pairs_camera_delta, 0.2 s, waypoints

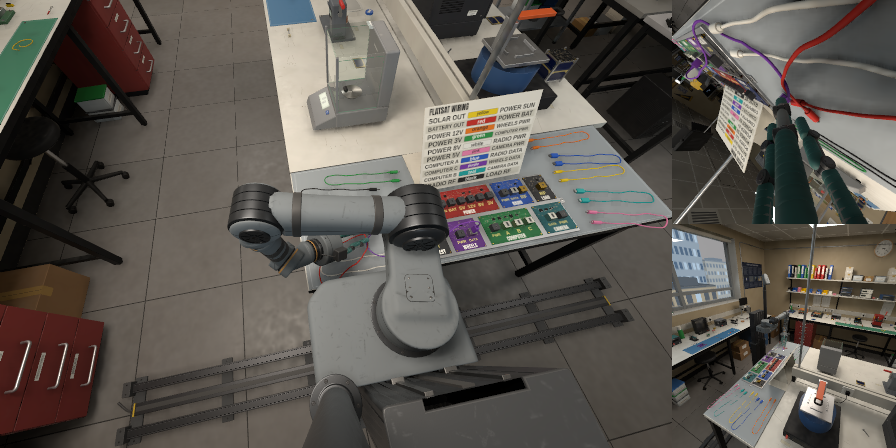R 89 31 870, 73 -20 65, -40 65 65, 33. Base. Camera 1697, 0 -46 -89

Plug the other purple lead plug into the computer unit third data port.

position x=+27 y=-9 z=+15 rotation rx=-5.0 ry=-9.2 rz=-4.9 | base forward=+0 left=+1 turn_left=+0.0
